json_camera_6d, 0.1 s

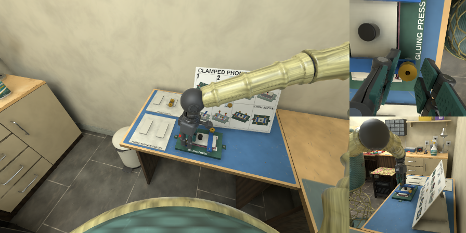R 62 108 670, 0 70 72, -48 63 -61, 33. Base. Head 0 46. Camera 622, 0 -70 -72
{"arm": {"position": [0.062, 0.108, 0.670], "rotation": [0.875, 0.345, -0.338, -0.483, 0.628, -0.610], "gripper": 0.033}, "base": [0.000, 0.000, 0.000], "head": [0.000, 0.798]}

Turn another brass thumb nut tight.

{"arm": {"position": [0.061, 0.108, 0.671], "rotation": [0.750, 0.473, -0.462, -0.661, 0.538, -0.523], "gripper": 0.017}, "base": [0.000, 0.000, 0.000], "head": [0.000, 0.798]}
